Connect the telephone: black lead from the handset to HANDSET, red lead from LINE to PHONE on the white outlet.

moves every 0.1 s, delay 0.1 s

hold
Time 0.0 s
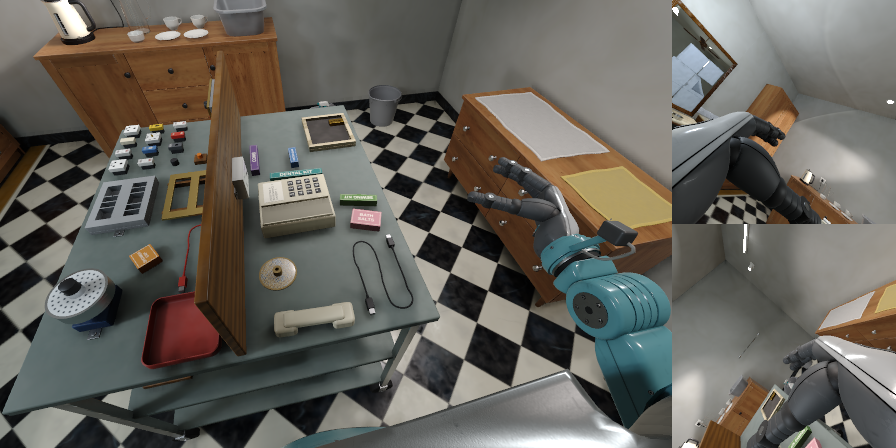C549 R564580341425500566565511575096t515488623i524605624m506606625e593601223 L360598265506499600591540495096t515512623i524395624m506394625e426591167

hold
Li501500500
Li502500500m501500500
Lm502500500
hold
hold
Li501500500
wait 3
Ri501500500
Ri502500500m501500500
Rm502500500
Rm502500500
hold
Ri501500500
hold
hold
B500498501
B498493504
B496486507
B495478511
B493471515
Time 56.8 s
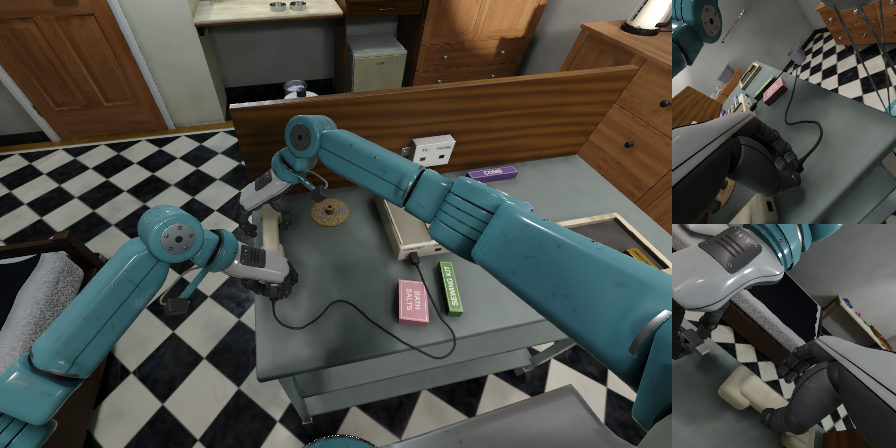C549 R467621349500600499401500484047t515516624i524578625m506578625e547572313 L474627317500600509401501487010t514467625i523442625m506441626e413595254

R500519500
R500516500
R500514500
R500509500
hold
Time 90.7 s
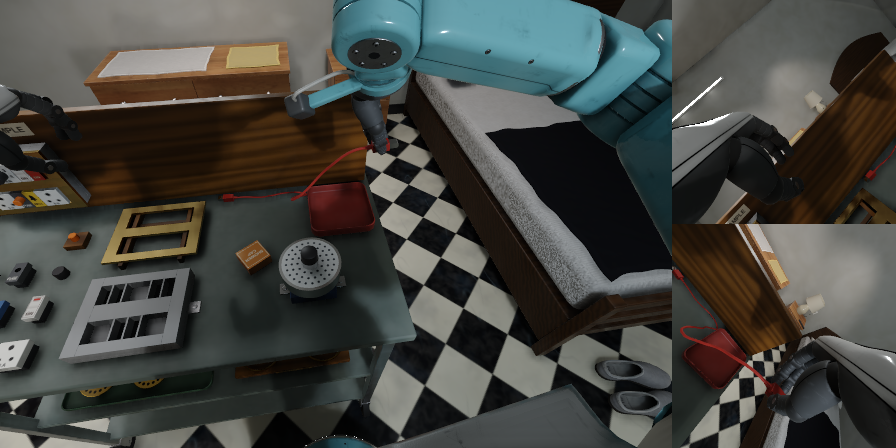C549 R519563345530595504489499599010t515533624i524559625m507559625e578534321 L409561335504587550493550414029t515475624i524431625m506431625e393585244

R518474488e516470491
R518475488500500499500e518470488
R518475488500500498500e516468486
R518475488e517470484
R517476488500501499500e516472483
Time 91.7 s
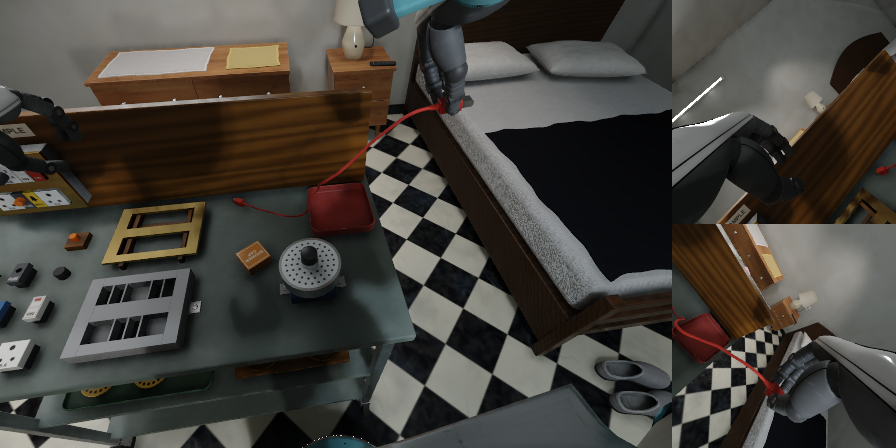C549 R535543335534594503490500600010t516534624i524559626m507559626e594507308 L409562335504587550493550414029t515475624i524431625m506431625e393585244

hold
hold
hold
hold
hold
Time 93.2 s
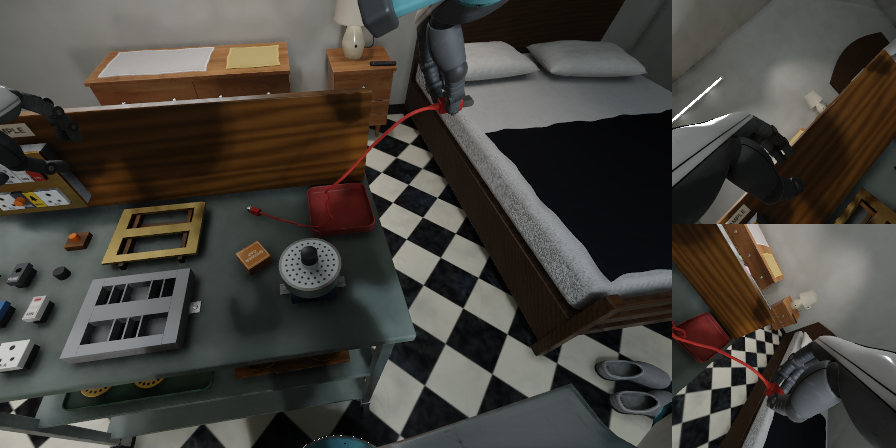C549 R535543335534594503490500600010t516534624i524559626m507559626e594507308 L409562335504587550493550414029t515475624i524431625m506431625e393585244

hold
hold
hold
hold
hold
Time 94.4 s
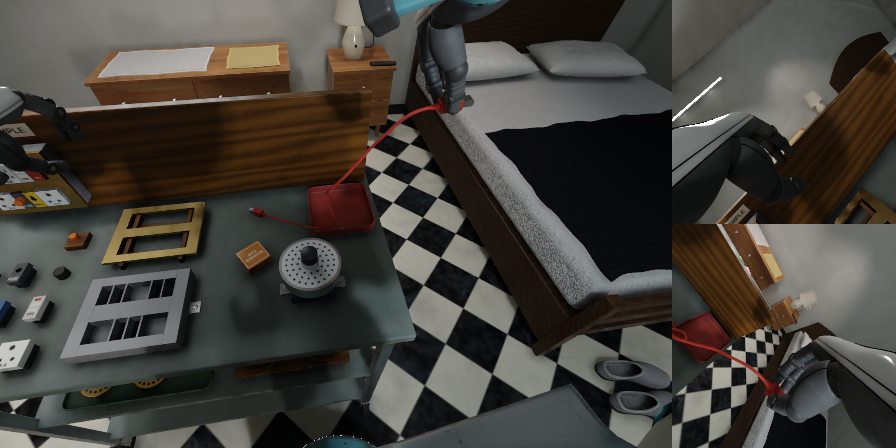C549 R535542335534594503490500599010t516534624i524559626m507559626e594507308 L410563336504587549492549413029t515475624i524431625m506431625e394585245

R504494496500497502500e509494491 L526531522493504505500
R504493496500498502500e508494491 L528534524492504505500
R505493495499498502500e509495491 L529536525492504505500
R505494495499497502500e509496491 L530535526492504505500
R505494496500497502500e509498492 L530536525492504505500
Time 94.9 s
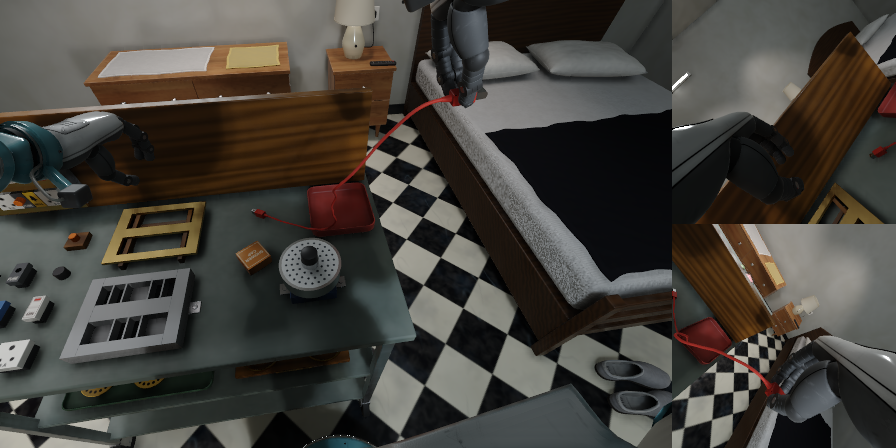C549 R537539332530595504485500599010t516534624i524559626m507559626e599504303 L423580348499593536483536408029t515475624i524431625m506431625e402587254

R504493496500498502500e508499493 L530536525492504505500
R504493496499498502500t503520493i498489496e508500494 L529535525492504506500
R504493495499497502500 L529535525493504506500
R504493495500497502500 L530535525493504506500
R505494495500498502500 L531536525493504506500e523486524
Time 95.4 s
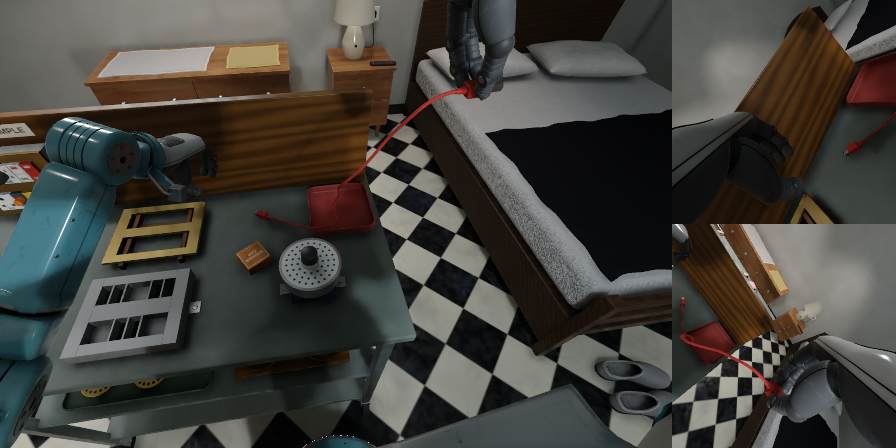C549 R539535330526596505480500598010t516533624i524559626m507559625e604503299 L439599361492597522473519406029t515475624i524431625m506431625e415586266

R504494496499498502500 L529535525493504506500e524482525
R504494496499498502500 L526533523493504505500
R504494497500498502500 L524529520494503504500
R503496497500498501500 L518521514496502503500
R502497497 L511513509498502502500
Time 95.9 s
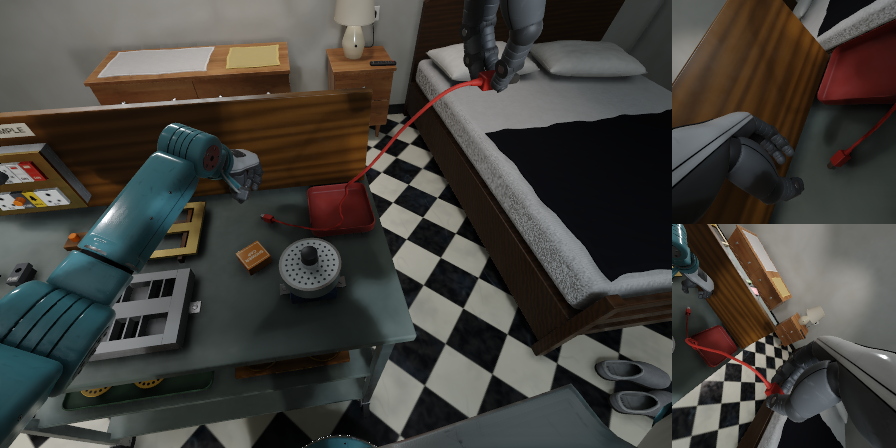C549 R542532328522597506476500597010t516533624i524559625m507559625e607504297 L453617373483598509465503406029t515475624i524431625m506431625e430577279

R500498498500499500500 L504506505
L501502502
hold
hold
hold
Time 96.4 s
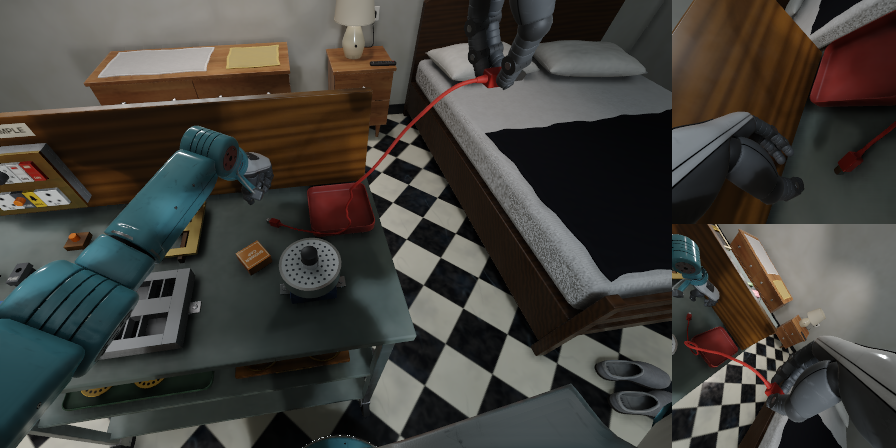C549 R542531327522597506474500597010t516533624i524559625m507559625e608504296 L456621376481598508464500407029t515475624i524431625m506431625e435574281

hold
hold
hold
hold
hold
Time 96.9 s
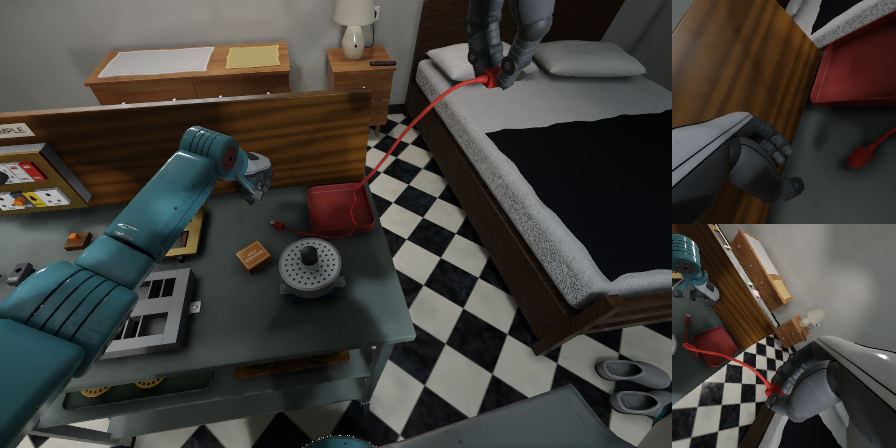C549 R542531327522597506475500597010t516533624i524559625m507559625e608504297 L456621376481598508464500407029t515475624i524431625m506431625e435574281

hold
hold
hold
hold
hold
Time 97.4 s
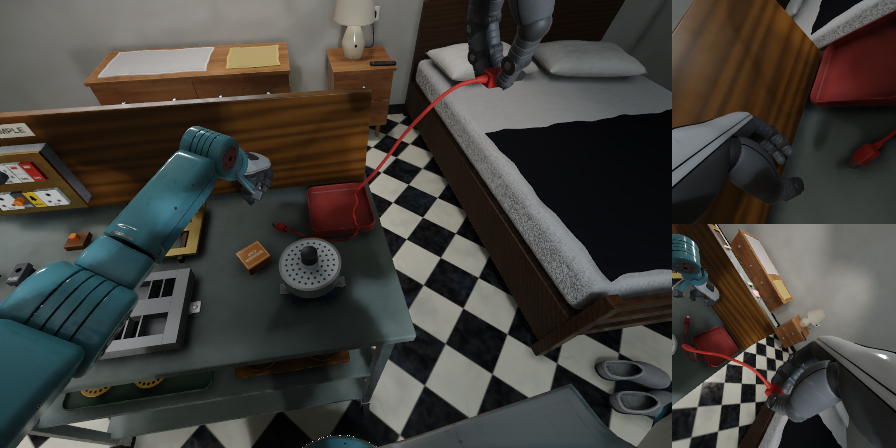C549 R542531327522597506475500597010t516533624i524559625m507559625e608504297 L456621376481598508464500407029t515475624i524431625m506431625e435574281

hold
hold
hold
hold
hold
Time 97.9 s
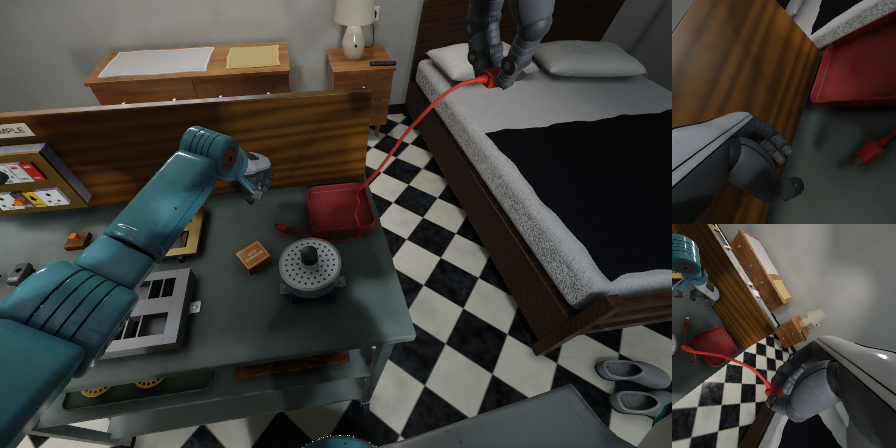C549 R542531327522597506475500597010t516533624i524559625m507559625e608504297 L456621376481598508464500407029t515475624i524431625m506431625e435574281

hold
hold
hold
hold
hold
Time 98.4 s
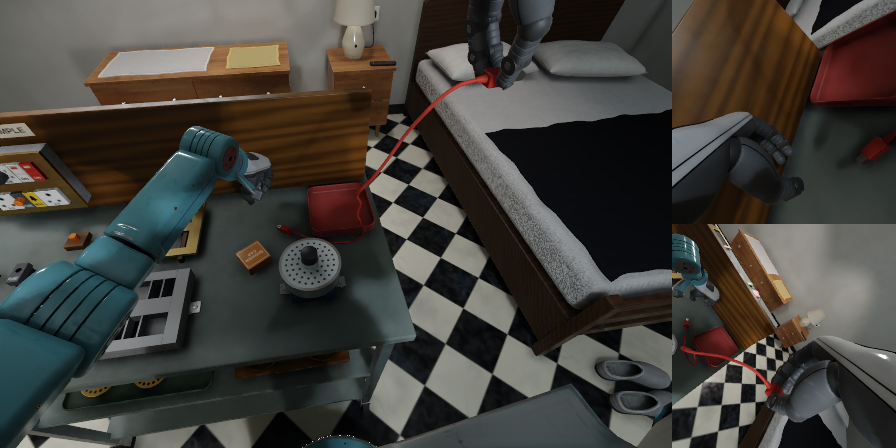C549 R542531327522597506475500597010t516533624i524559625m507559625e608504297 L456621376481598508464500407029t515475624i524431625m506431625e435574281

Rt501520493
hold
hold
hold
hold
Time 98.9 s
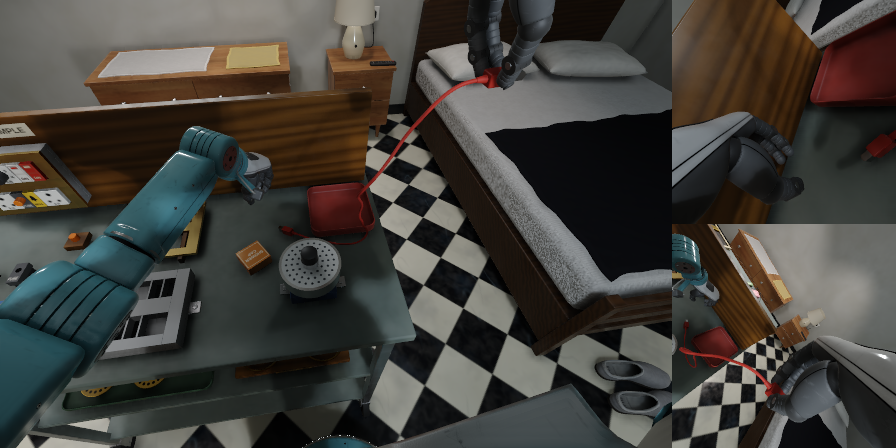C549 R542531327522597506475500597010t516533624i524559625m507559625e608504297 L456621376481598508464500407029t515475624i524431625m506431625e435574281

hold
hold
hold
hold
hold
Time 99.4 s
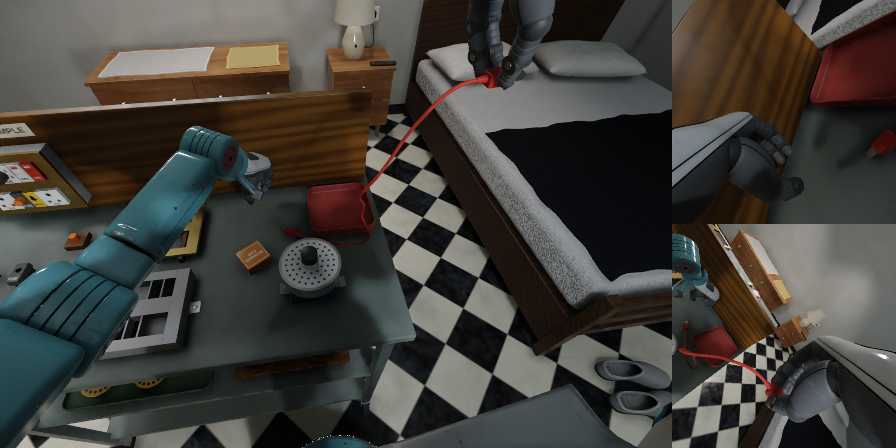C549 R542531327522597506475500597010t516533624i524559625m507559625e608504297 L456621376481598508464500407029t515475624i524431625m506431625e435574281

hold
hold
hold
hold
hold
